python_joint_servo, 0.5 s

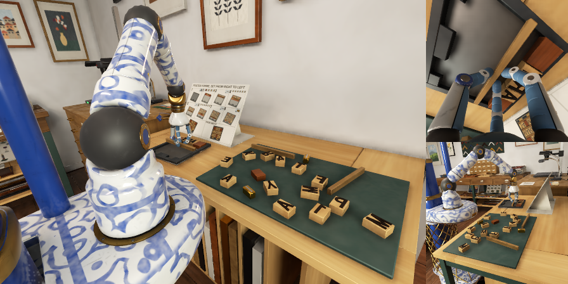R joints -46 45 -2 86 6 47 31, 434 393 37, -2 7 -100, 99 17 -1, 17, tips 0 -16 149, 15 9 146, -15 8 147. Torso joints 499. Base. Camera -40 -371 372, 62 70 -36, 73 -68 -7
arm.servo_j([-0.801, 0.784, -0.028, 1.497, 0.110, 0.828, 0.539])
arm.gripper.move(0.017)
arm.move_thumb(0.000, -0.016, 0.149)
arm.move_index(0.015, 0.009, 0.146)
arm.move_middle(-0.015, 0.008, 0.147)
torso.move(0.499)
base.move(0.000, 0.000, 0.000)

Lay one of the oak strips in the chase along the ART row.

arm.servo_j([-0.854, 0.821, -0.070, 1.458, 0.067, 0.865, 0.599])
arm.gripper.move(0.013)
arm.move_thumb(0.000, -0.013, 0.147)
arm.move_index(0.015, 0.007, 0.146)
arm.move_middle(-0.013, 0.006, 0.146)
